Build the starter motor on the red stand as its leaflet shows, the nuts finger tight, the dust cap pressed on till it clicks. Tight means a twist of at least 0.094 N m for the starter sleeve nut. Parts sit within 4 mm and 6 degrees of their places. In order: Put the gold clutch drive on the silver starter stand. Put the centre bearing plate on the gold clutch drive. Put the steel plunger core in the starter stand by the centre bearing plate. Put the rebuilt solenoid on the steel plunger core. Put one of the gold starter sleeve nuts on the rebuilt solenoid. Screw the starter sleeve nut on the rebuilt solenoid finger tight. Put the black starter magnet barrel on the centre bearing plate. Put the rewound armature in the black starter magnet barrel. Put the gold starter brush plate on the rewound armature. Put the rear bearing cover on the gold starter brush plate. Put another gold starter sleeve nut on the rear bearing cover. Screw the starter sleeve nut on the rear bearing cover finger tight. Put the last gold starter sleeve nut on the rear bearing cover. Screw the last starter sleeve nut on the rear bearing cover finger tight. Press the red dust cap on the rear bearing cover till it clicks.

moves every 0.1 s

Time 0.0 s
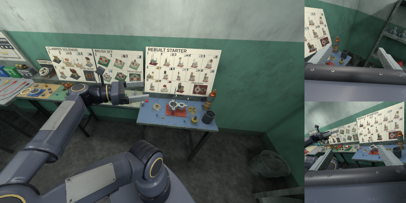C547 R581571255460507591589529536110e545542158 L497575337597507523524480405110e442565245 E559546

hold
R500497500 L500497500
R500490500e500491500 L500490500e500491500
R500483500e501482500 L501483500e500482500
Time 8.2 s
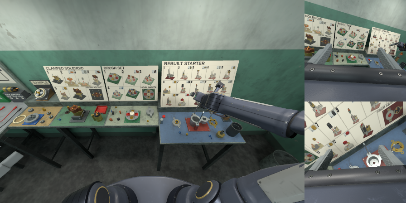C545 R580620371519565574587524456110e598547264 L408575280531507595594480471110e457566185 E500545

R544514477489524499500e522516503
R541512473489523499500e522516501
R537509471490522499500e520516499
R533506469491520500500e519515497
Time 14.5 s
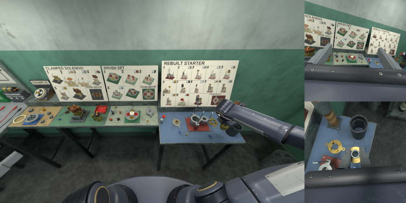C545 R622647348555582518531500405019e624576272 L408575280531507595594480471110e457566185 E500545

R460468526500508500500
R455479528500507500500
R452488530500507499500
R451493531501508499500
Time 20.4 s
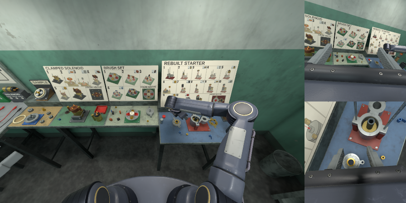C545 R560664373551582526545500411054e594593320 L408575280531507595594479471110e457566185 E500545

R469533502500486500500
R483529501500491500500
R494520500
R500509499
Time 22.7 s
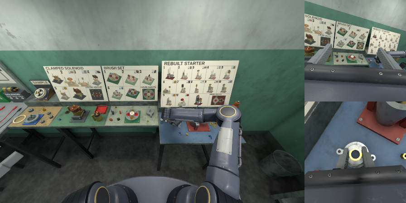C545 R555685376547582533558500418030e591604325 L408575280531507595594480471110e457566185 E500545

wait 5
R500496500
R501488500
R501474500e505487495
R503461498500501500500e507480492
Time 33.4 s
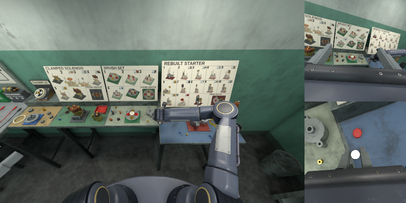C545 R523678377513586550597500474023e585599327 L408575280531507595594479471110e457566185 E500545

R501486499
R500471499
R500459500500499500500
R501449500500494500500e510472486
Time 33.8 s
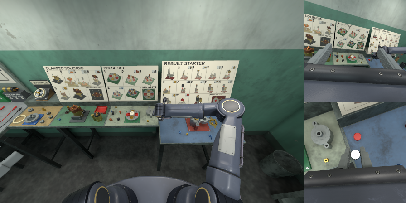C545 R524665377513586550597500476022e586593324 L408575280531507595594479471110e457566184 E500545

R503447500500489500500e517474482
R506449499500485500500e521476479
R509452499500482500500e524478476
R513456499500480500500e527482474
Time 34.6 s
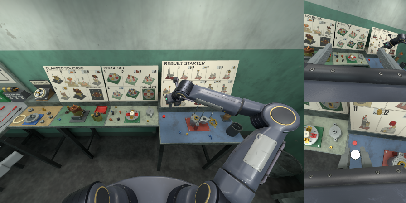C545 R535630376487586550597500526022e606579304 L408575280531507595593479471110e457566185 E500545

R535476498500481500500
R538482498500480500500
R541487497500480500500
R542493497500481499500
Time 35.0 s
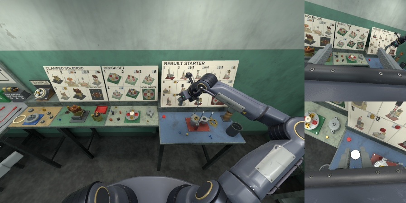C545 R551623375473586544586500551022e618583293 L408575280531507595593480471110e457566185 E500545

R544496497500480499500e522526484
R543500497500480500500
R543504496500481500500
R543506496500481499500
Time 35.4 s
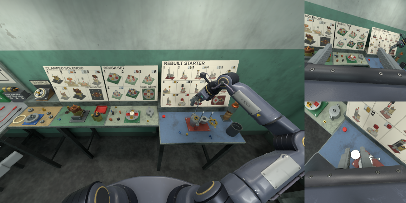C545 R569623374462586535568500573022e625593287 L408575280531507595594480471110e457566185 E500545

R541509496500480499500
R540513496500480500500
R540517496500480500500
R536522496500481499500
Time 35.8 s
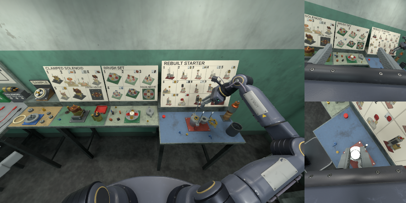C545 R584628372454585525549500587022e629602286 L408575280531507595594480471110e457566185 E500545

R533527496500480499500
R527534496499480499500
R522539496499481499500
R515542497500486500500
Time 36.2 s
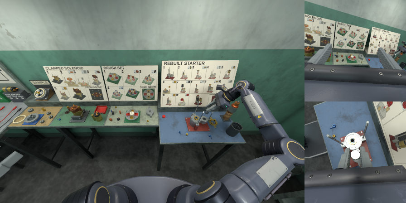C545 R596642371450586511523500597022e628610289 L408575280531507595594480471110e457566185 E500545

R509541498500490500500
R504532498
R500519499500498499500e500514500 Le500499500
R499507499e500509500
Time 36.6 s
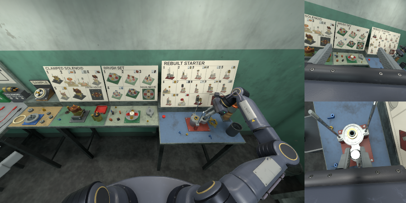C545 R598656370449586507513500599022e628618290 L408575280531507595594480471110e457566185 E500545

Re500503500
hold
hold
R499500500
R499501501
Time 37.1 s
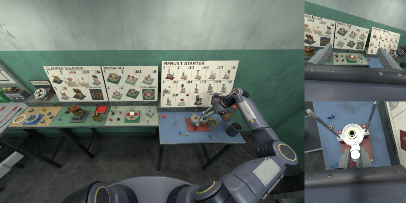C545 R598657370449586507514500599022e628619290 L408575280531507595594480471110e457566185 E500545

R499503502
R499504501501500501500
R499504500
R500504500
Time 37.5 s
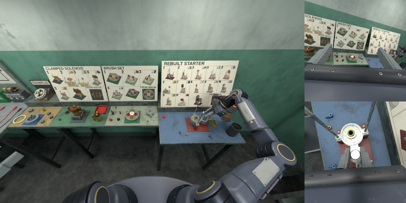C545 R598658371448585507514500599022e628621290 L408575280531507595594480471110e457566185 E500545

R500505500
R499506499
R499509499
R499512499
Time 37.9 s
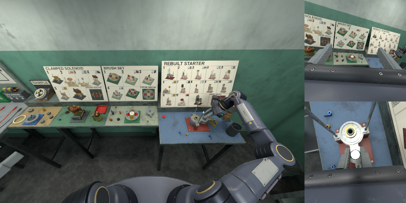C545 R598662371448585507514500599022e628622290 L408575280531507595594480471110e457566185 E500545

R500513500
R500511500
R499507499
R499504499500500499500
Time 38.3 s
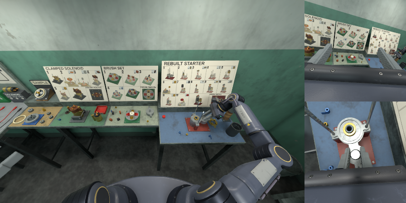C545 R598666371448585508514500599022e628625289 L408575280531507595594480471110e457566185 E500545

hold
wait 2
R500499499
R500496499
R500490499
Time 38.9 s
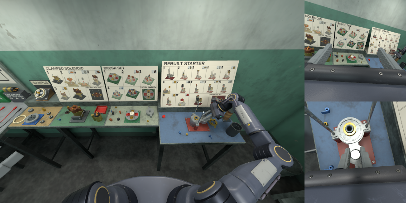C545 R598666371449586507514500599023e628624289 L408575280531507595594480471110e457566185 E500545

R499483500
R499477500
R499474500
R499476499
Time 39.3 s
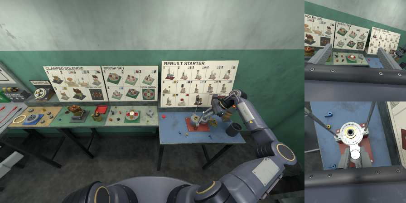C545 R598658371449586507514500599022e628620290 L408575280531507595594480471110e457566185 E500545

R499482499
R500490500
hold
hold
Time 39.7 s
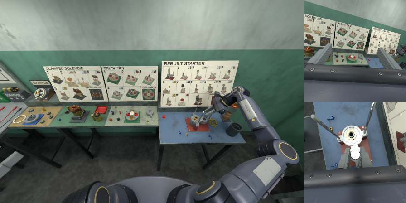C545 R598654371449586507514500599022e628617290 L408575280531507595594480471110e457566185 E500545

R499499499
R499500499
R499502499
R499506499
R499509499
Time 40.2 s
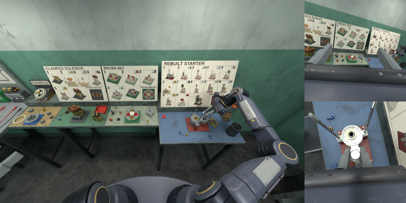C545 R598656371449586507514500599022e628618290 L408575280531507595594480471110e457566185 E500545

R499511499
R499508499
R500506499
R500504499
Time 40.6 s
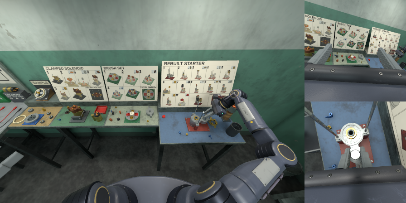C545 R598659371449586507514500599022e628620289 L408575280531507595594480471110e457566185 E500545

R500506500
R499509500
R499512500
R499508499
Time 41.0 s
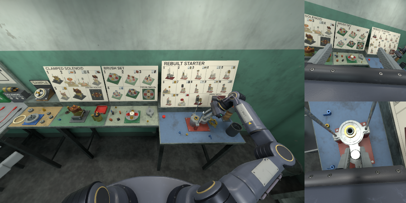C545 R598664371449586507514500599022e628622289 L408575280531507595594480471110e457566185 E500545

hold
hold
hold
R499504499
R499508499
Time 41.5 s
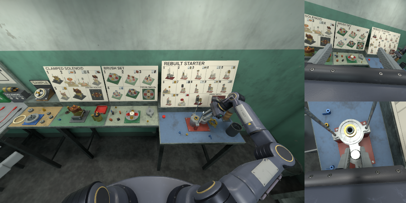C545 R598665371449586507514500599022e628623289 L408575280531507595594480471110e457566185 E500545

R499508499
R499504499
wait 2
R499500500
R499497500
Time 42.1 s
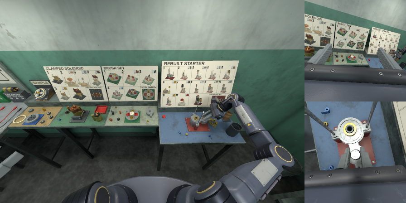C545 R598666371449586508514499599022e628624289 L408575280531507595594480471110e457566185 E500545

R499490500
R499483499
R499477499
R500473499
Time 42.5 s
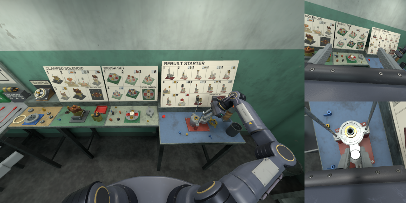C545 R598661371449586507514500599022e628621289 L408575280531507595594480471110e457566185 E500545

R499476500
R499482500
R499491499
R500496499
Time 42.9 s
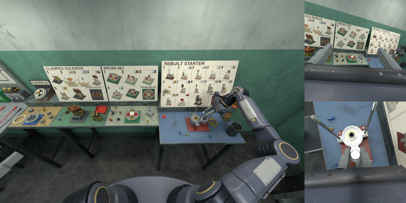C545 R598654371449586507514500599022e628617290 L408575280531507595594480471110e457566185 E500545

hold
hold
R500502500
R500506501
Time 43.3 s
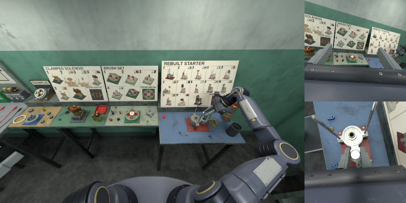C545 R598654371449586507514500599022e628617290 L408575280531507595594480471110e457566185 E500545

R500509501499500500500
R499510500e499509501
R499508499
R499506499
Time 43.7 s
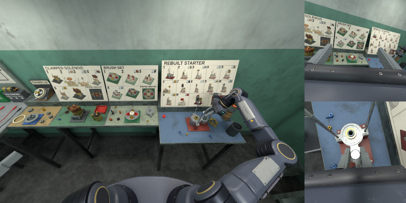C545 R598658371449586506514501599022e628619290 L408574280531507595593479471110e457566185 E500545

R500503500
R499505499
R500508499
R500512499
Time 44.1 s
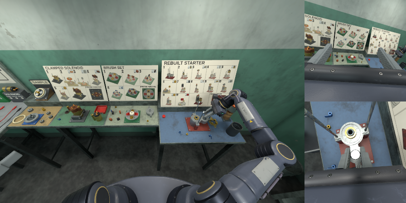C545 R598660371449586507514500599022e628620290 L408574280531507595594480471110e457566185 E500545

R500513499
R499511499
R499507500
R499504500
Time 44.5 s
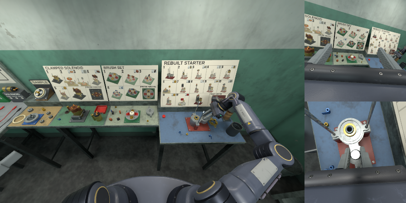C545 R598665371449586507514501599022e628623290 L408574280531507595594480471110e457566185 E500545

hold
hold
R500500499500500500511
hold
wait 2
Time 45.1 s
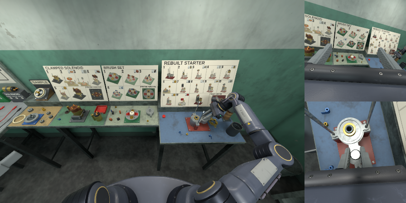C545 R598665371449586507514500599024e628623290 L408574280531507595594480471110e457566185 E500545

hold
hold
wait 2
R499488500
R499475500
